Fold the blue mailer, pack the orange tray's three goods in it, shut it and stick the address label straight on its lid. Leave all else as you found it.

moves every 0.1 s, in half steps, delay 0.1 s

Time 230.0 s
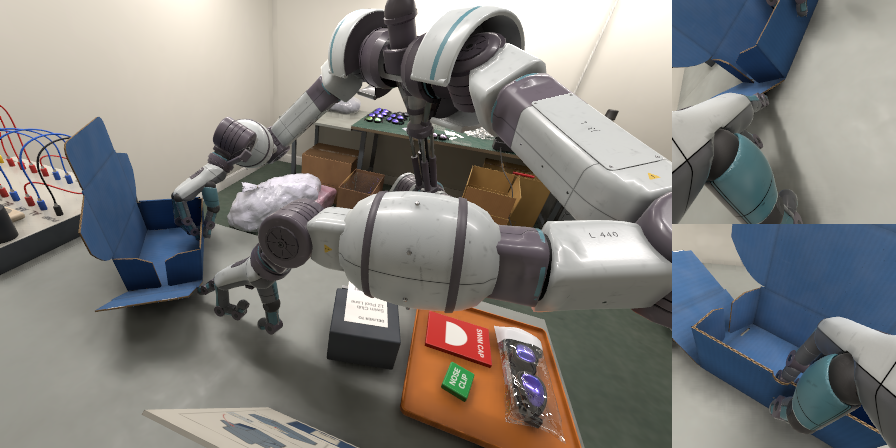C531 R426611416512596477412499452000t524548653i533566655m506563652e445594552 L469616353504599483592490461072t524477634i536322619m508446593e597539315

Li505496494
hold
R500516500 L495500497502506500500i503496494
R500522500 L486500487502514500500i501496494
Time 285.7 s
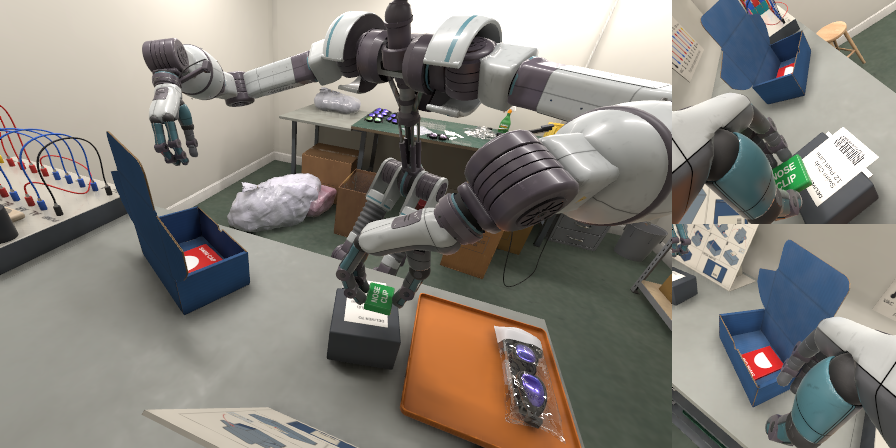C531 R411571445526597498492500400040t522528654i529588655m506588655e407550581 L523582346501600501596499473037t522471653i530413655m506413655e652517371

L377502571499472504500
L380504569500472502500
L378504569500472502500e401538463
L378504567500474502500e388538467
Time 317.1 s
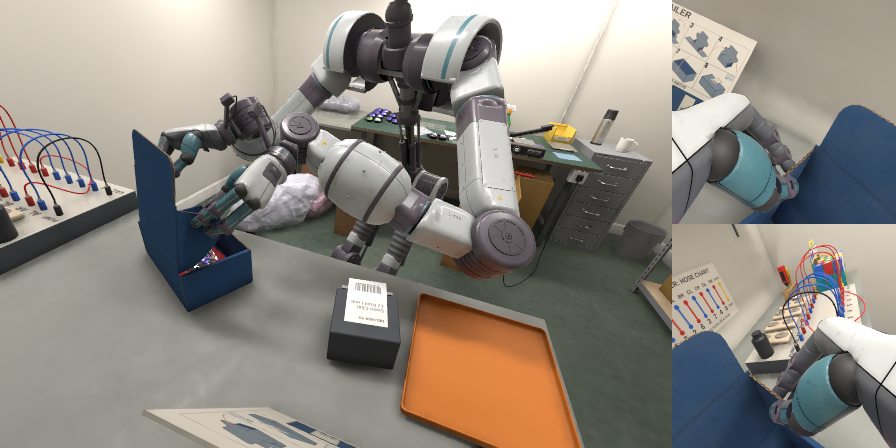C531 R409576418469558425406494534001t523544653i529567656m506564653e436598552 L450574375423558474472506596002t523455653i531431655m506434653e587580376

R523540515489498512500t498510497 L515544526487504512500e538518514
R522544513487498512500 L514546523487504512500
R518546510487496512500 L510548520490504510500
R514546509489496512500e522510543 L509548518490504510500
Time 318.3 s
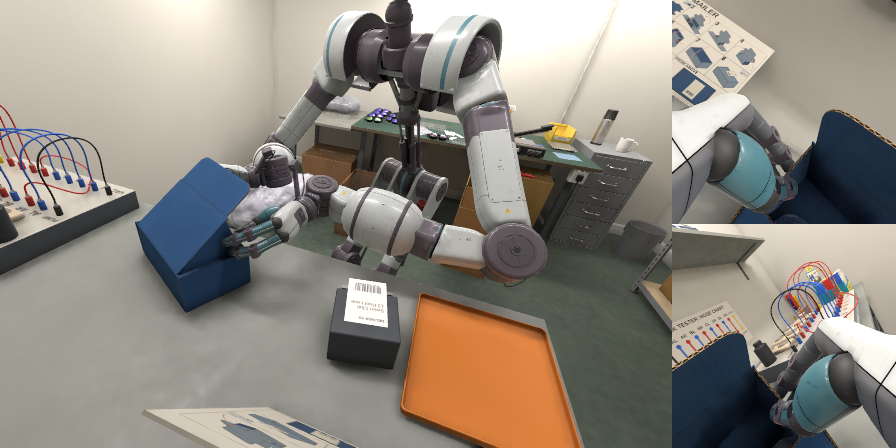C531 R417593425459533415409480536002t522544654i529568656m506564653e447604571 L457591382412532464469519593003t522455653i531430655m506434653e601589384

hold
hold
Rt499508498i500492497 Lt500493498i499509497
Rt500503499i500497499 Lt500498499i500503499
Rt500499500i500501500 Lt500501500i500499500
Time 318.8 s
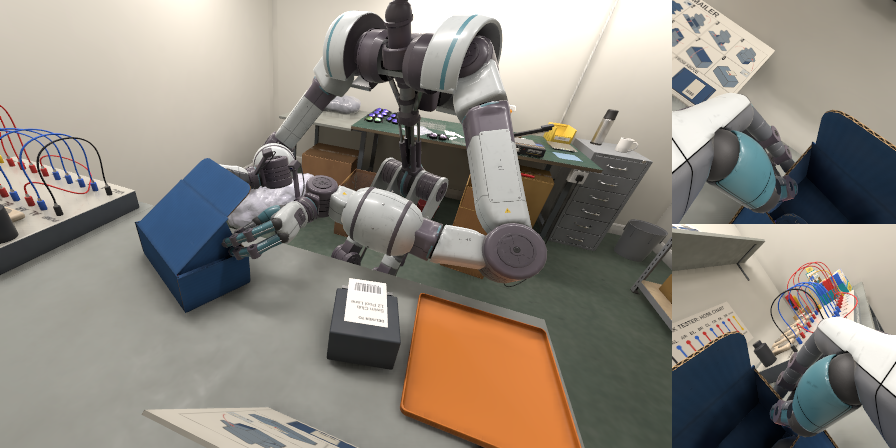C531 R417593425459533415409480536002t522544654i529568656m506564653e448604571 L457591382412532464469519593003t522455653i530430655m506434653e601589384

Rm500501500 Lm500499500
Rt500499500m500501500 Lt499501500m500498500
Rt500499500i500500499m500502500 Li500500499
Rt500497500i500502499m500504500 Lt499503500i500498499m500496500
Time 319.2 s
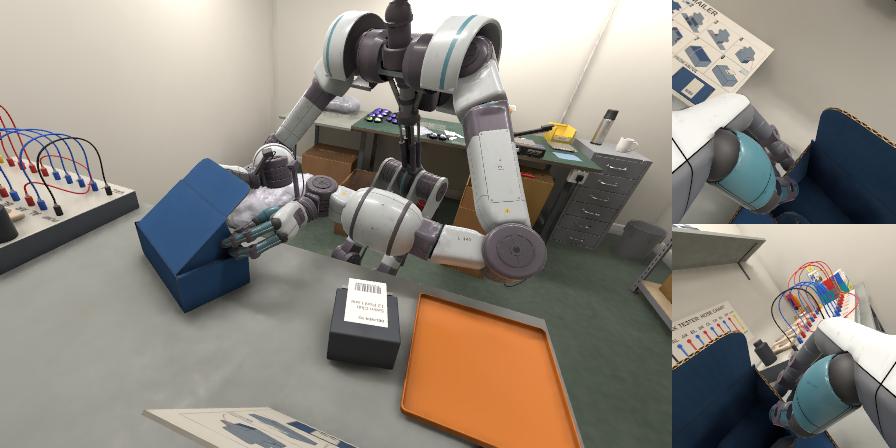C531 R417593425460533415409480536006t522542654i529570656m507565653e447604571 L457591383412532465470519593007t522457653i531427656m506432653e601588384

Rt499494500i500510500m500510501 Lt499507500i500493499m500492501
Rt499492500i500515500m500513501 L498504500t500509500i499490499m500488501
Rt500491499i500516498m499516501 Lt500510500i499487498m500487501
Rt500493499i500507498 Lt500506500i499492499
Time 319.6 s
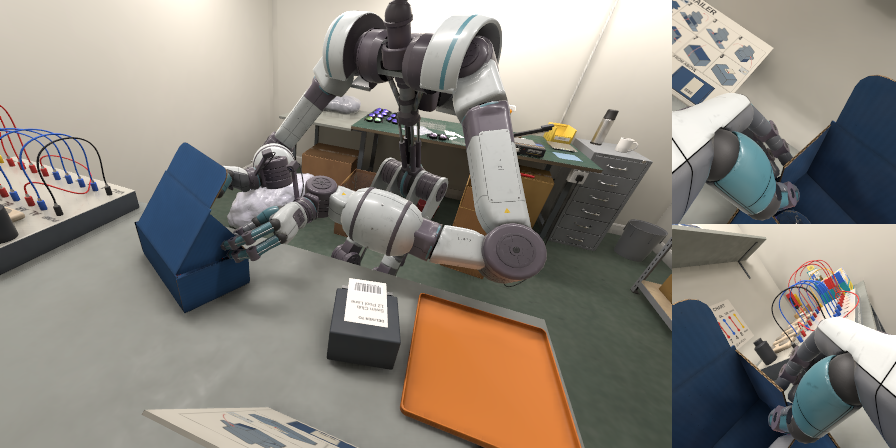C531 R417593424460533415409480535027t521534654i530584655m506579654e447604571 L456592383412533465471519594026t522466653i530417654m506421654e601588384

Rt500496499i500501499m500505500 Li500498500
R501498504t500499500i500497500m500501500 L504498501i500502501
R510486522t500501500 L523486509
R516472544 L544472513e533484490
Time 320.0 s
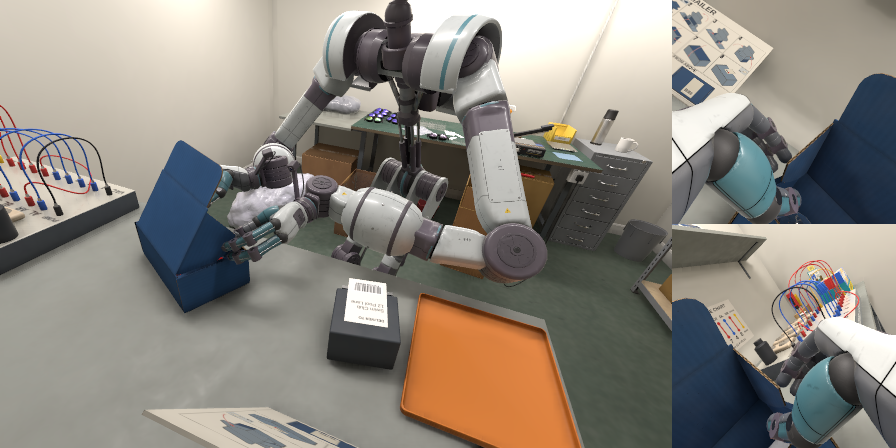C531 R418592426460534415408480535034t521531653i529585654m506584654e447604572 L458591383412533466471519594033t521469653i530415655m506416654e602588384

R508462559 L560462504i500501500e546470483
R493460564 L564456489e557460479
R475460562502496500500e465446570 L561454474499502496500e566446475
R462462556506490501500e452428576 L552454464498506489500e566432467
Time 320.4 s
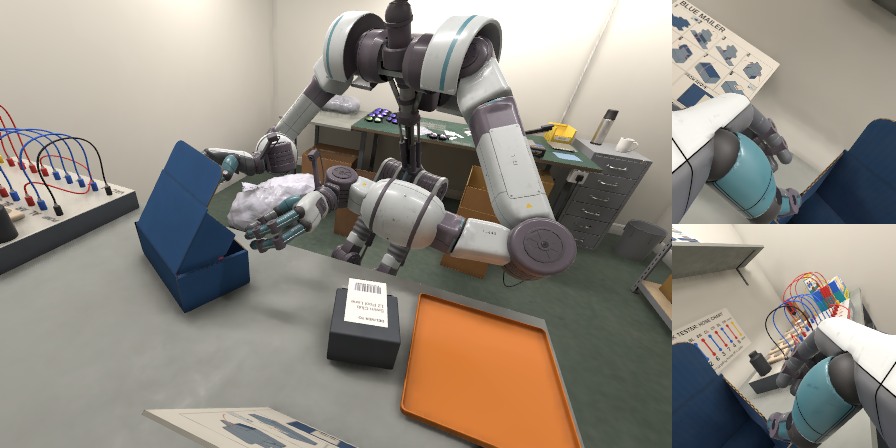C531 R418585437460534415408480535033t521531653i529584654m506584654e445600581 L470583383412533466471519594032t521469653i530416655m506416654e611583381

R458468534514478503500e438408575 L530450471496516479500e553420460
R461476512524466505500e429390567 L509446484494524468500e535414456
R464480497529456506500e427374559 L493442493494530460500e519410455
R465484491531452506500e431368549 L486444497493534456500e509410455
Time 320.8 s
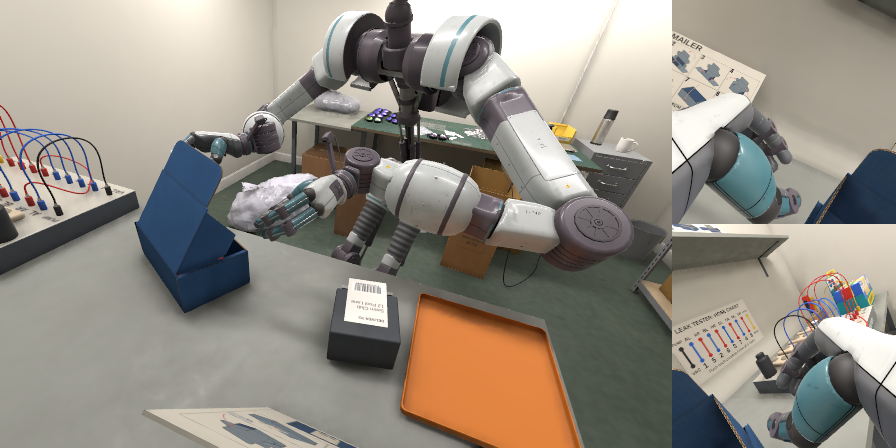C531 R410579443476544413404474514032t521532653i529584654m506584654e433581596 L475573378416548476488527596032t521469653i530416655m506416654e621567373

R464484488533452507500e435370538 L486444499493534456500e503412458
R464484487534452505500e444376525 L486444499493534456500e495416462
R466482487532454504500e456398514 L484446499494532458500e486424467
R468482487529456506500e469428504 L484448499494532460500
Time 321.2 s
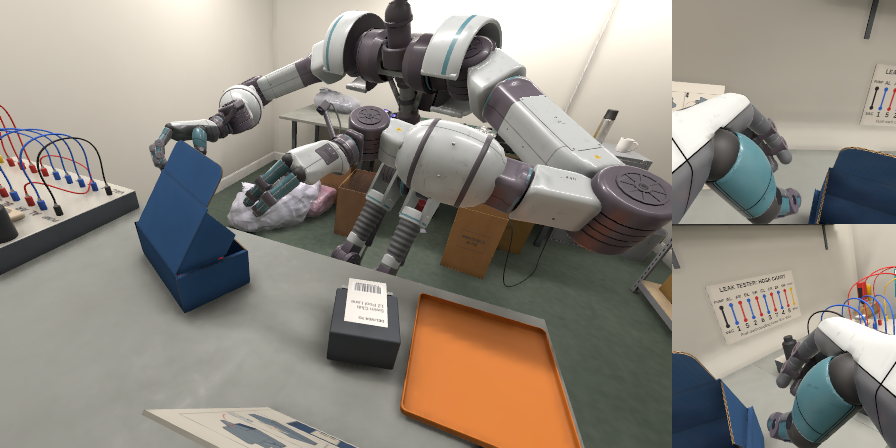C531 R404577440502563422408472474032t521532653i529584654m506584654e420555604 L473562378432572491520531593032t521469653i530416655m506416654e622549364

R470484488527458506500e475452493 L480452506493528464500
R470482486525458505500e477466481 L477452512490526469500
R471484484525460505500e476478469 L471456521485522472500
R471486482525460505500e472480458 L460456537478516479500
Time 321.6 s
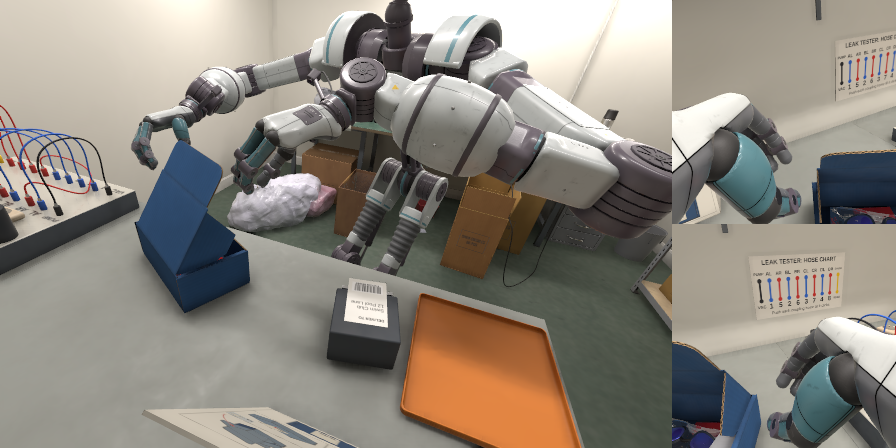C531 R399575438520578440421477443032t521532653i529584654m506584654e414544602 L469553381451587497546529584032t521469653i530416655m506416654e614537359

R473488482527460506500e468478448 L448458553473512484500
R469484479527458506500e467480434 L438458565467512489500
R470486478529454506500 L432460574465510493500
R471488472527450508500 L430468573466508497500e360494504
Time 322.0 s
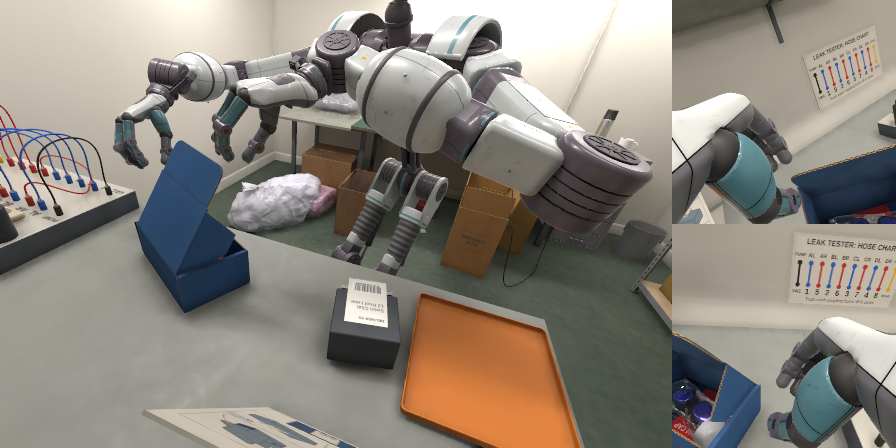C531 R393572435533589469448490415032t521532653i529584654m506584654e406539587 L457543394460589479558542570032t521469653i530416655m506416654e584534355

R473494464523448509500 L431482568471504500500e371496510
R475498454514446509500 L433492558475502503500e386500518
R475500444506444511500 L434500554478502506500e399504522
R476506440502444513500 L434504552480502508500e407506526
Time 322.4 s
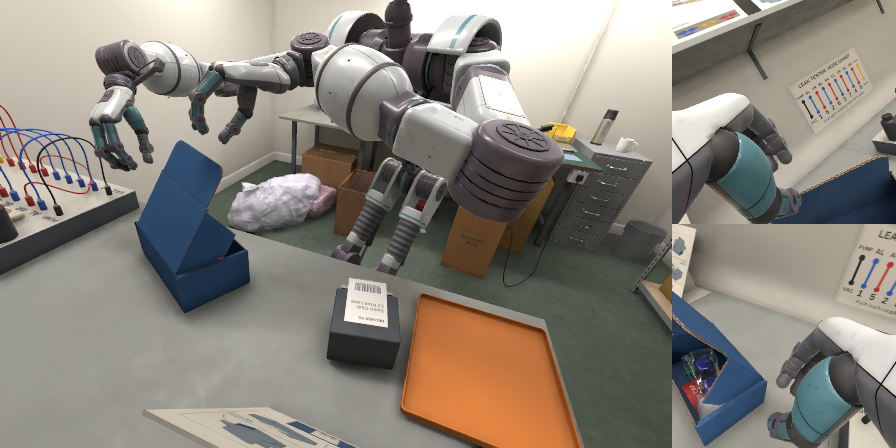C531 R387572427534594493486498401032t521532653i529584654m506584654e401541564 L442540406458583463558556559032t521469653i530416655m506416654e559534359

R476508438500444512500 L434504552482502509500e413506527
R476508438498444510500 L456502534489502506500
R478506438498444510500 L483500515
R480506439500444512500
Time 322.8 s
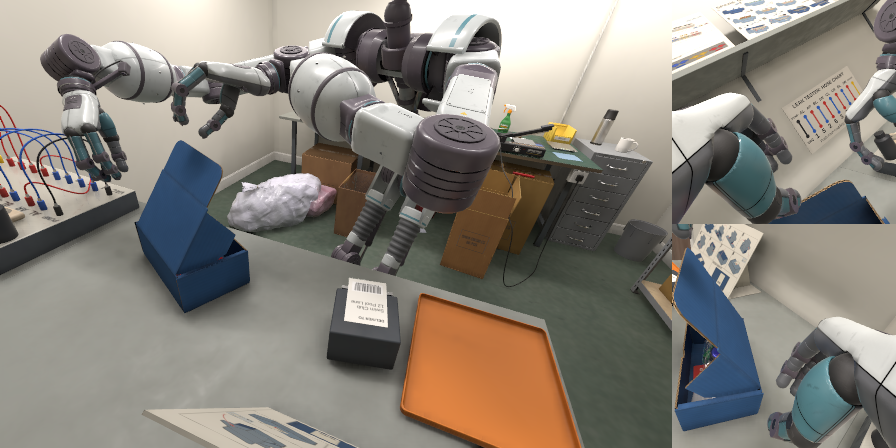C531 R382573416530595503523496403032t521532653i529584654m506584654e400542544 L432540413454578457556563553032t521469653i530416655m506416654e546535363

R480506437499444514500
R486512440500448512500
R494518442502454511500 L500500500500500500500
R513532446502466509500
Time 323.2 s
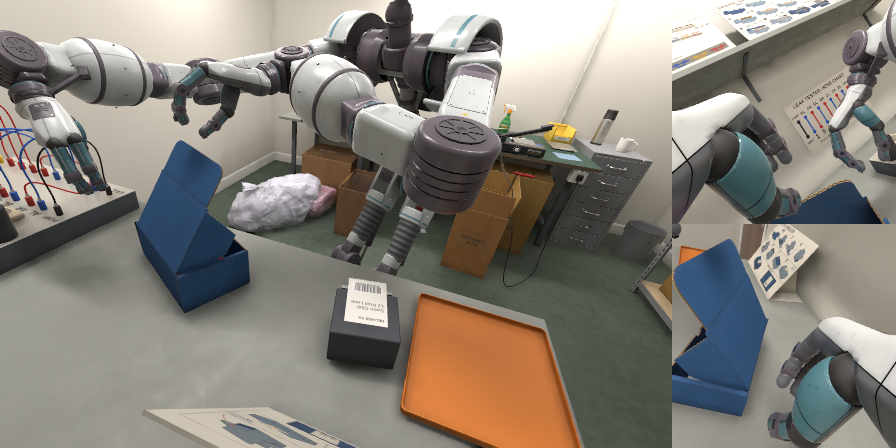C531 R379575404520597512559497419032t521532653i529584654m506584654e403537514 L433540413454578457556563553032t521469653i530416655m506416654e546535363

R535544448501482506500
R553558452501494504500e519522467
R559558451e517526477
R555558458
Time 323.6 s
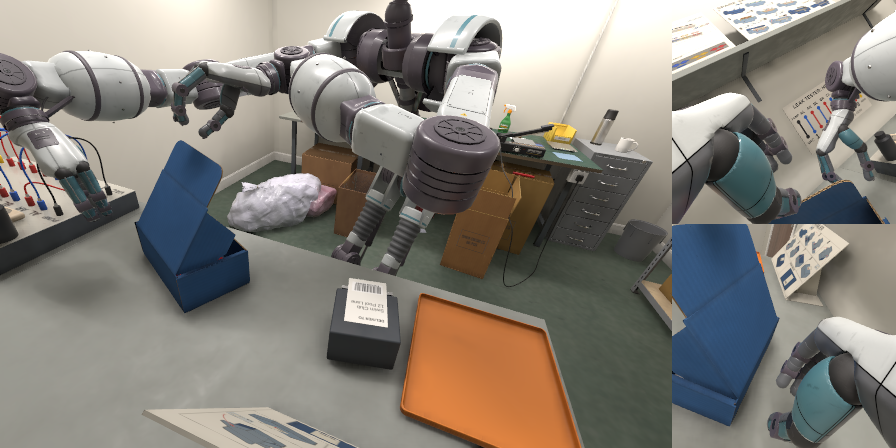C531 R388587391516598515569500427032t521532653i529584654m506584654e411538497 L433540413454578457556563553032t521469653i530416655m506416654e546535363

R550558467
R539556481
R528552491
R515532499
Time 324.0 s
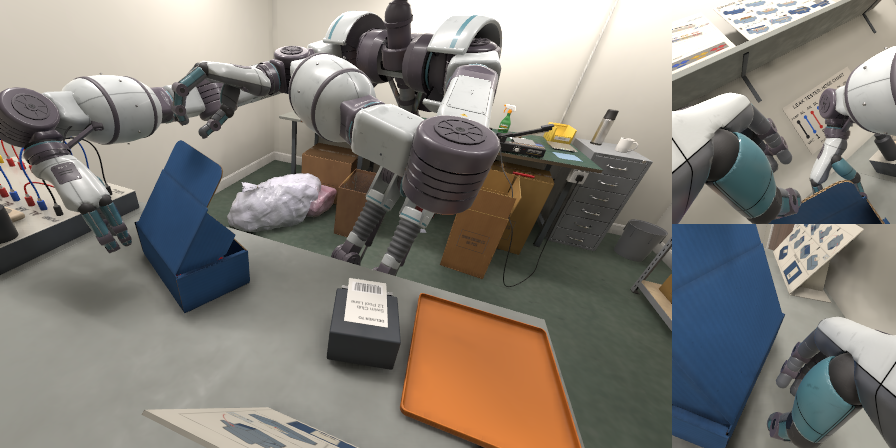C531 R397599387515598515568500427032t521532653i529584654m506584654e414545495 L433540413454578457556563553032t521469653i530416655m506416654e546535363

hold
R500500502
hold
hold
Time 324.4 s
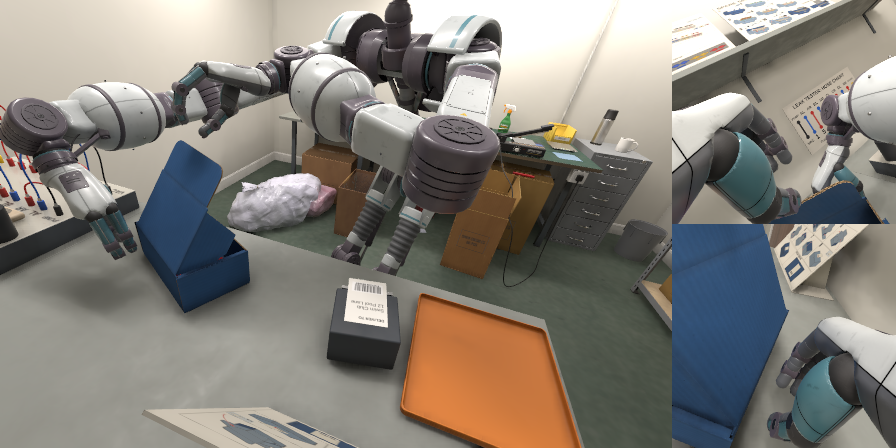C531 R398600387515598514568500427032t521532653i529584654m506584654e414546496 L433540413454578457556563553032t521469653i530416655m506416654e546535363

hold
R507502506 L500524502495500505500
R514504511500498500500 L500546502490498508500e507526506
R517508516 L496554501492498509500e507528506
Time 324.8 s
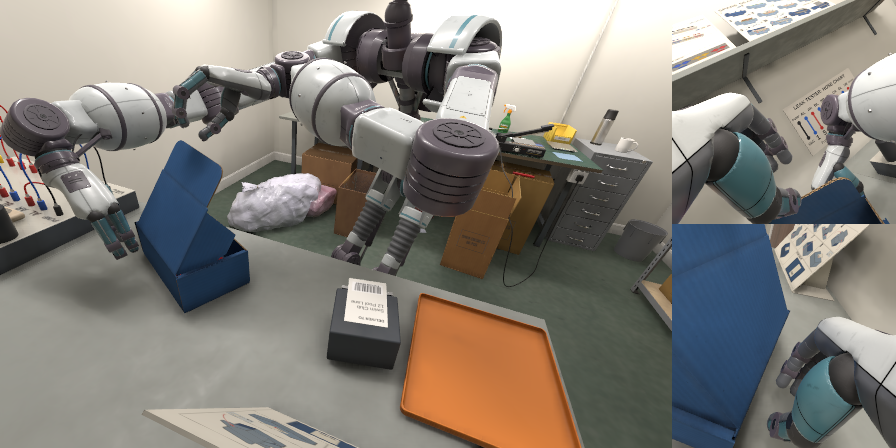C531 R399601388515598514569500427032t521532653i529584654m506584654e413547498 L433545413452575454554566552032t521469653i530416655m506416654e547538363

R516504513 L493544496494500507500e507520504
R510506510 L489540492497500504500
L488532487
L492518490
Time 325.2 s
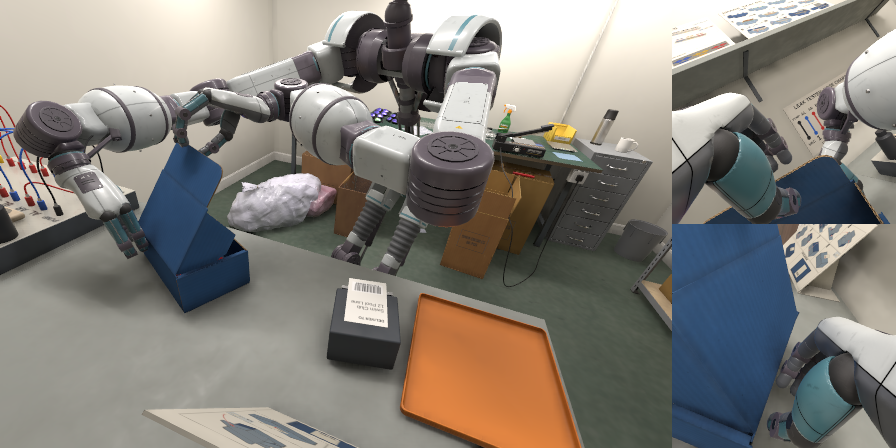C531 R401602390515598514569500428032t521532653i529584654m506584654e412549501 L431552412450572452552570550032t521469653i530416655m506416654e548541364

hold
R500500500500498500500 L500500500
hold
hold
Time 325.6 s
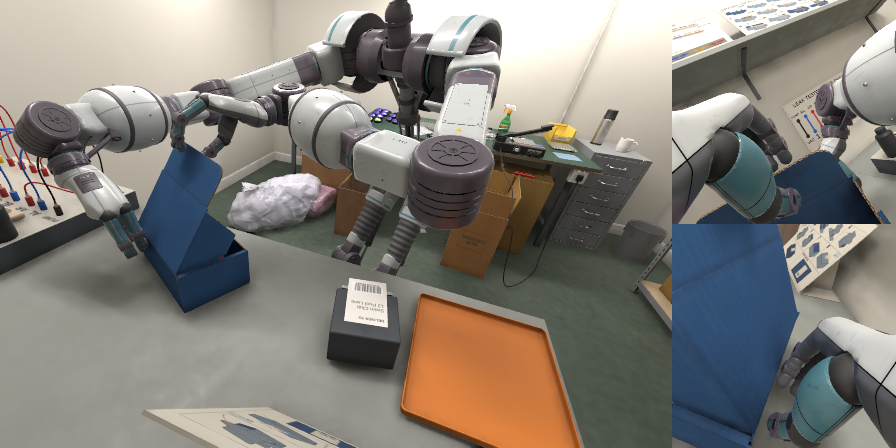C531 R401602390515598514570500428032t521532653i529584654m506584654e413549501 L430554411450572452552570550032t521469653i530416655m506416654e549543364

R500500500 Lt500498500i500502500m500501500
Lt500494500i500505500m500504500
hold
Lt500495500i500505500m500504500
Lt500495500i500505500m500504500
Lt500496500i500505500m500504500
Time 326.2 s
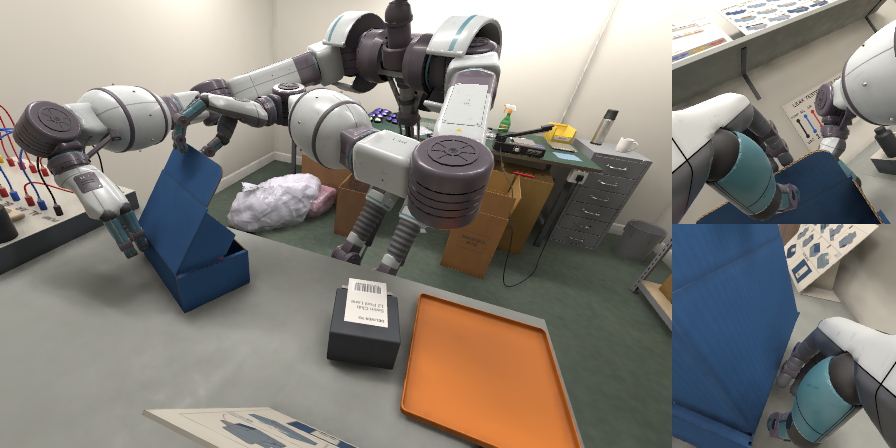C531 R401602390515598514570500428032t521532653i529584654m506584654e412549501 L430554411450572452552569550021t522463653i530422655m506421654e549543364

Lt500495500i500505500m500504500
Lt500495500i500505500m500504500
Lt500495500i500505500m500504500
Lt500495500i500506500m500504500
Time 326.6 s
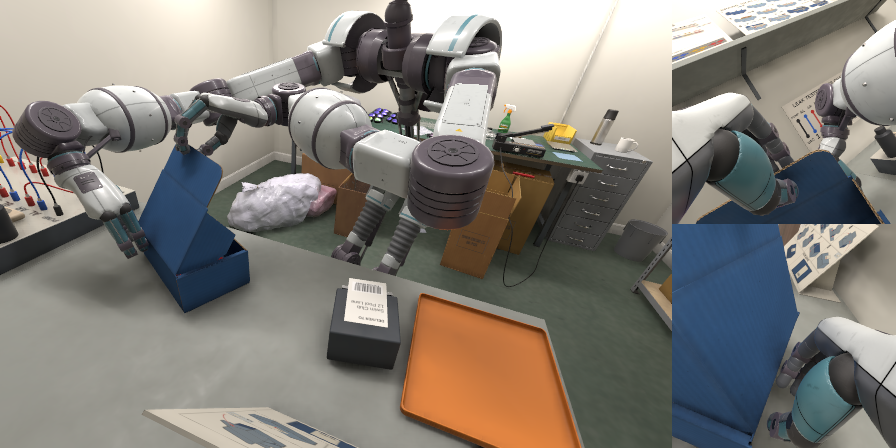C531 R401602390515598514570500428032t521532653i529584654m506584654e412549501 L430554411450572452552569550011t522458653i530427655m506425654e549543364

Lt500495500i500506500m500504500
Lt500495500i500504500m500504500
L502502500498500502500t499495499i500500499m500504500
L505508505490500510500t499500499m500504500
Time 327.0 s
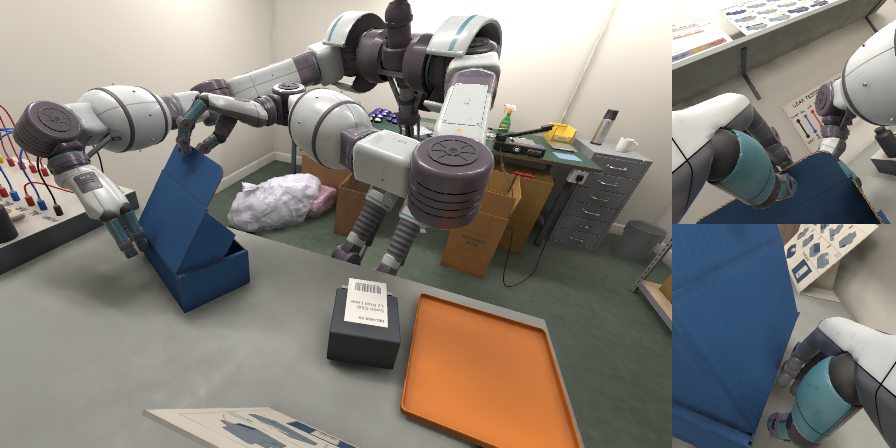C531 R401602390515598514570500428032t521532653i529584654m506584654e412549501 L430554411450572452552570550001t522453654i530432655m506430654e549543364

L512516513480500518500t500498499i500503499m500499500e503516505
L515522515475500523500t501488496i499511497m500503498e503520507
L513524515474500525500t503476491i499518494m500506496e503524507
L512526513476500526500t504469487i499522491m501510495e502526509
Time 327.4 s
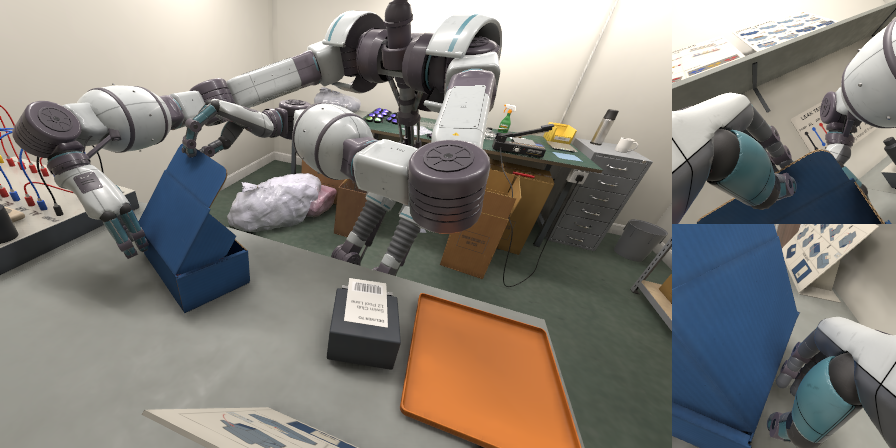C531 R401601390515598514570500428032t521532653i529584654m506584654e413548501 L432555413442559444543581541000t522452653i530432655m506431654e549545365

L510526510474500527500i499522490
L508528510474500525500t504472488e507544516
L508530510477500522500t503472488e516558520
L507526507485500515500m500510495e519554516
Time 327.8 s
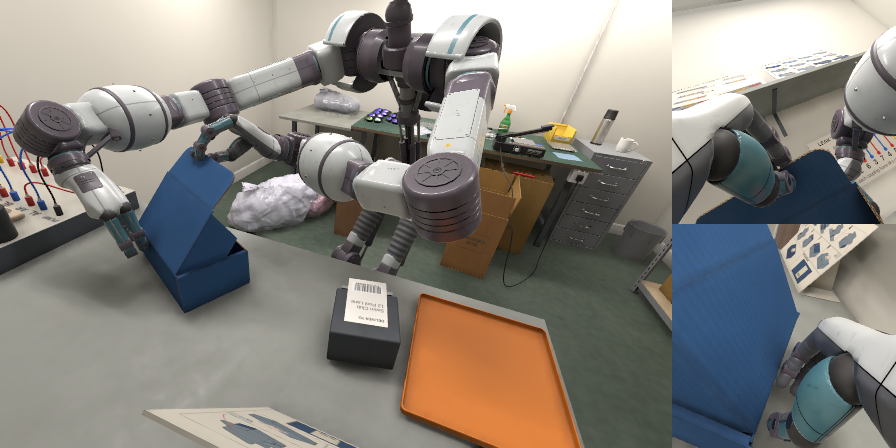C531 R401601390515598514570500428032t521532653i529584654m506584654e413548501 L434559415433536435526593526000t522449653i529432655m507431654e550552367

L505526503e518540514
L504524503e516534511
Ri501500501 L500526500e516530511
L498528498e513524509
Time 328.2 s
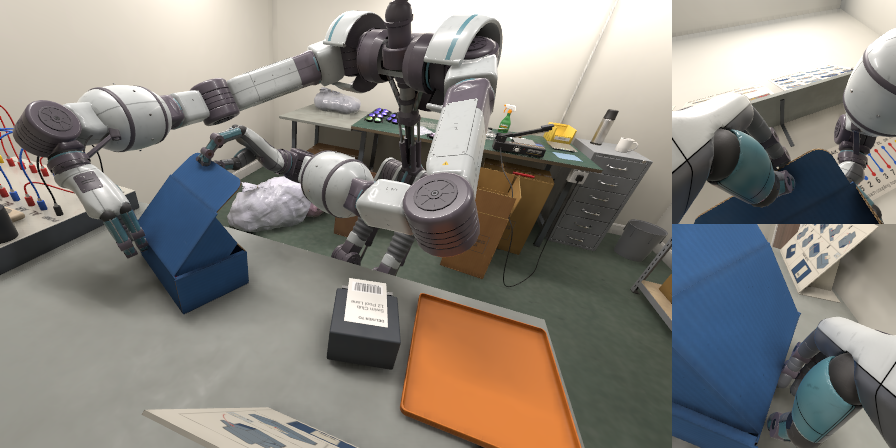C531 R401601390515598514569500428032t521532653i529585654m506584654e413548501 L436563417431527433519596519000t521449653i528432655m506431654e554561370

Ri501499501 L497530495
L493532493
Ri502499500 L492534490
L490534488
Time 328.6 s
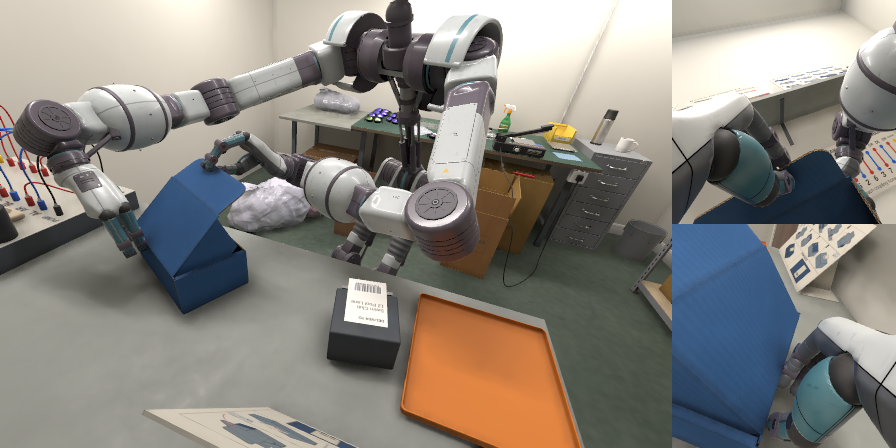C531 R401601390515598514569500427032t521532653i528584655m506584654e413548501 L437567418430527433519596519000t521449652i528432655m506431653e556566372

L490532488
L492528490t504471487m500508497e500504502
Ri502499499 L495528493e500504502
L493526493
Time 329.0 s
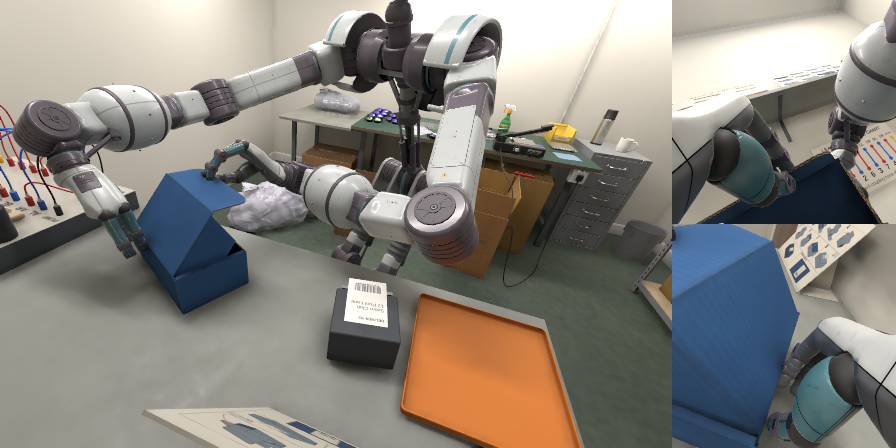C531 R401601390515598514569500428032t521532653i530584655m506584654e412548501 L436572418430526433518597519000t521451653i528433655m506432653e556568373

L490524488i501520491
L489526485
L489528485
L488524487
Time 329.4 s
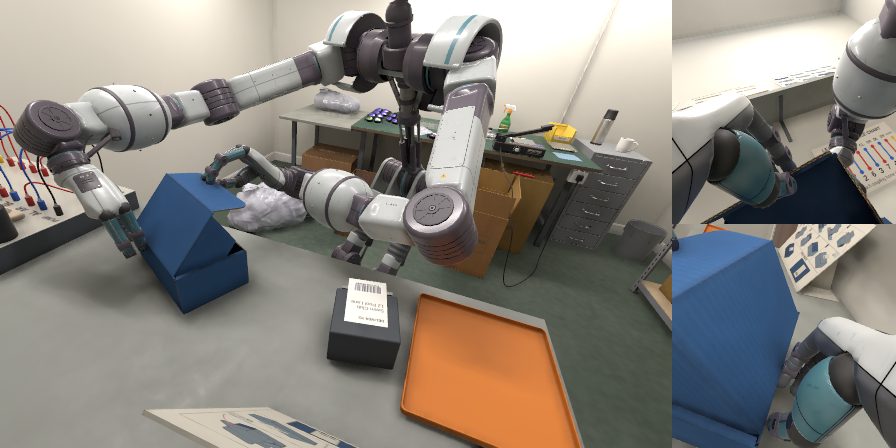C531 R401601390514598514569500427032t521532653i530584654m506584654e413548501 L436574417430525433517597518000t523453654i532433655m505431654e556569374

hold
hold
hold
hold
L496522497508502489500t501482494i498510496m500505498
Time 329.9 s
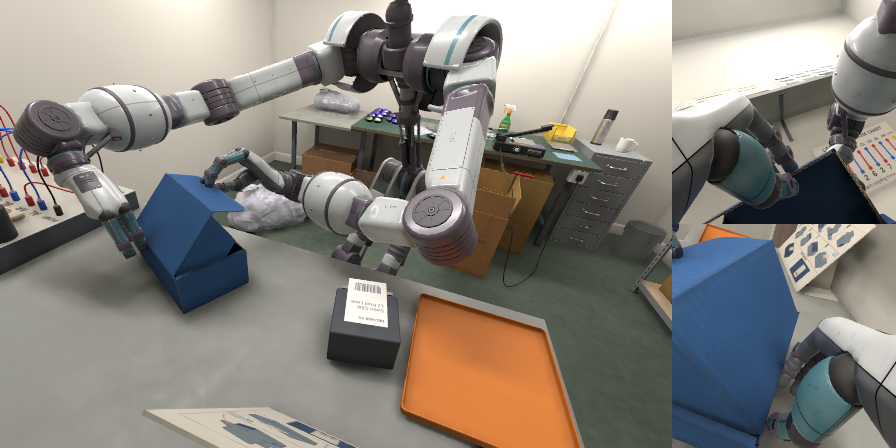C531 R401601390514598514569500427032t521532653i530584654m506584654e413549501 L436575417430524432517597517002t523455654i533434654m506430654e556569374

Ri501499501 L502528502511502488500t501500500i500501500m500501500
L498528498513500484500t500499500i500499500m500499500e504500499
L491524492516500483500t500498499
Ri501500500 L490522490518500483500i500499500m500499501
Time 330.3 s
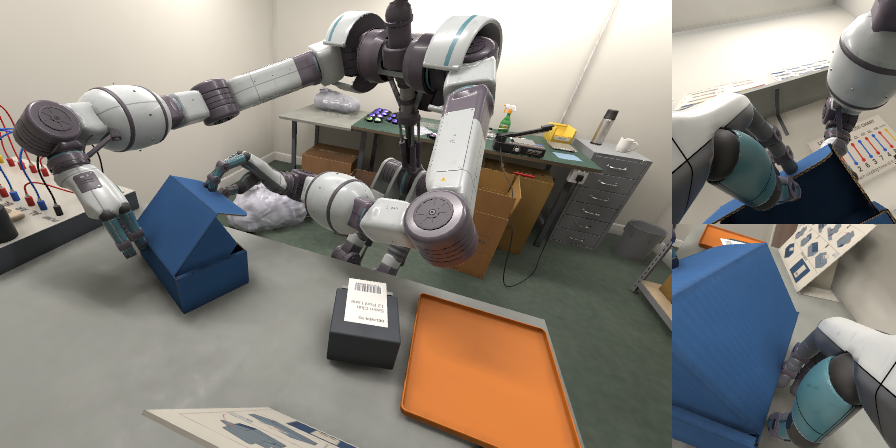C531 R401601390515598514569500428032t521532653i530584655m506584654e412548501 L437579418432532434523595522010t524462656i532432655m505429654e557570374

L493524493518500483500t500495498i500499499m500499500
L495526493515502485500t500497498i501496499m500496500
L495528495513502486500t499495497i499495499m500497499
L495524493511500488500t498496497i498495500e500498498
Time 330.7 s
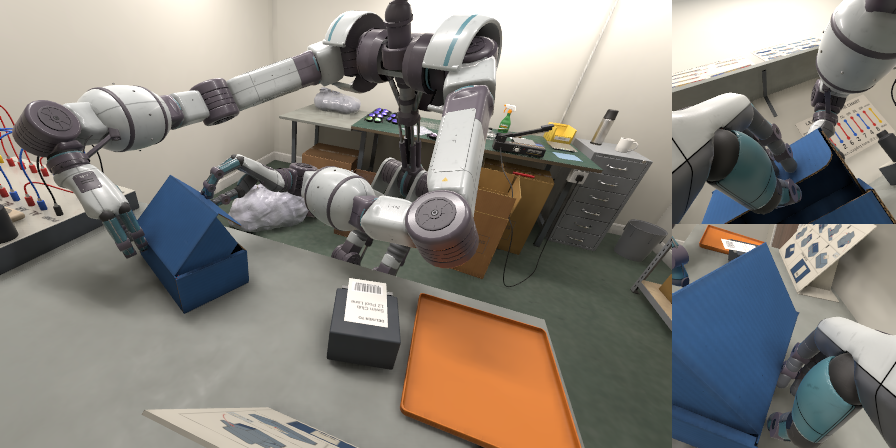C531 R401601390515598514569500428032t521532653i530584655m506584654e412548501 L436584417436545438532589532014t523461654i533429654m505424654e558571374

L491516492508500491500m500499500
L488512489507500493500t499500500i498499501m501499501
Ri500500499 L488510487507500493500i498500501
L494506491505500495500m500500501
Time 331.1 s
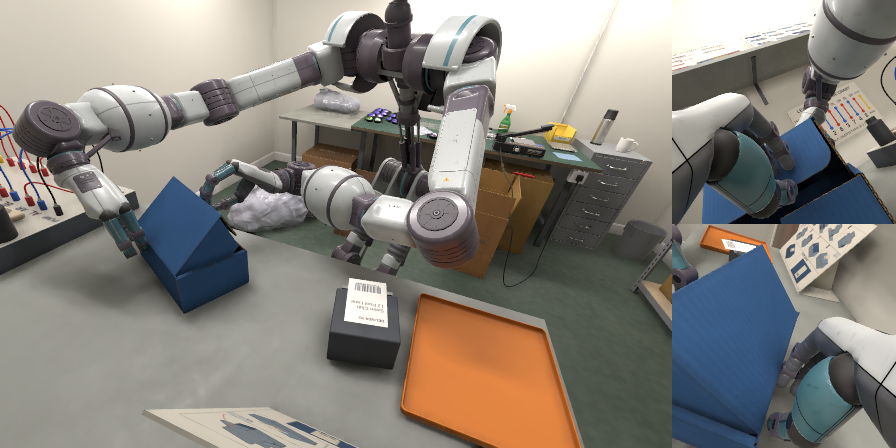C531 R401601390515598514569500428032t521532653i530584655m506584654e412549501 L434588416438552441537586536014t522458652i531425654m506422654e558570374

Lm500502500
hold
hold
L510486510506500493500t500505500i500494500m500495500
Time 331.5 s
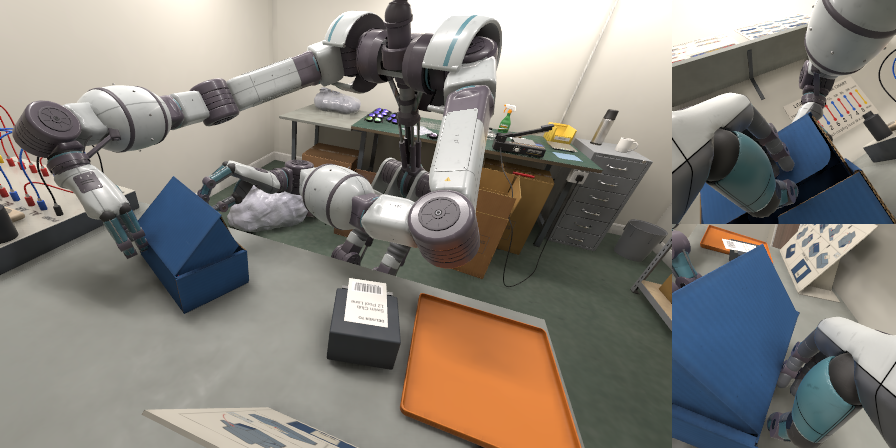C531 R401601390515598514569500428032t521532653i530584654m506584654e412549501 L434588415439554442539584538013t521459653i529426655m506424654e558570374

L524470523511500488500t500508500i500489500m500491500e497488493
Ri500500501 L529456528518500483500t500511500i500484500m500489500e493482493
L527450526523498476500t500511500i500482499m500488500e489482494
L520440520526498473500t500512501i500488500m500485500e481478494
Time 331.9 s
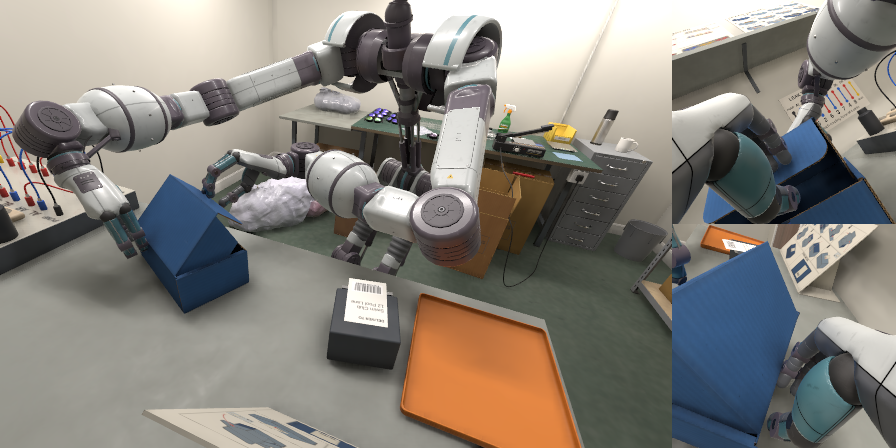C531 R401601390515598514569500428032t521532653i530584654m506584654e412549501 L439582420445565448547576545033t521468653i529413655m506414654e558568373

L515436517528500471500t500510500i501494500m500484499e473474492
L508430510531500470500m500493500e465468493
L500428500531500468500t500503500m500501500e458464496
L485434485529500467500m500505501e460462496
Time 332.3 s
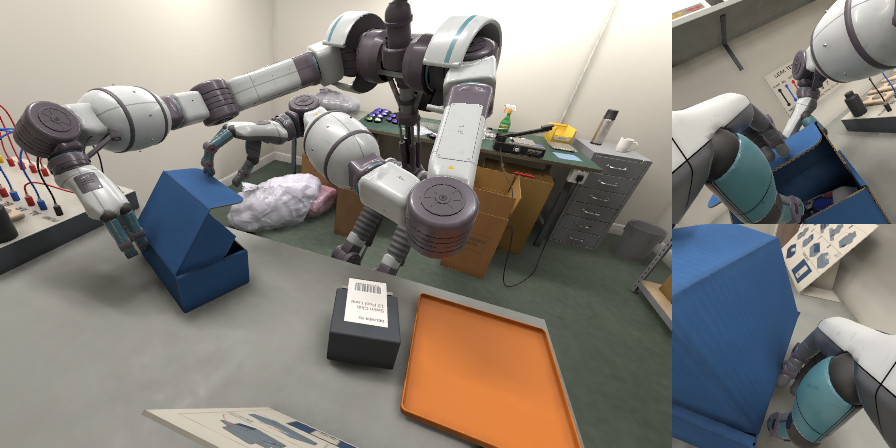C531 R401602390515598514570500428032t521532653i530584655m506584654e412549501 L442569423462585464561553559056t521479653i530404654m506399654e553563371

L469450471529500469500m500504500e464466499
L452466454528500473500e467470499
Ri499500500 L439478441526500475500m500501500e469472500
L432484433523500476500e467472501
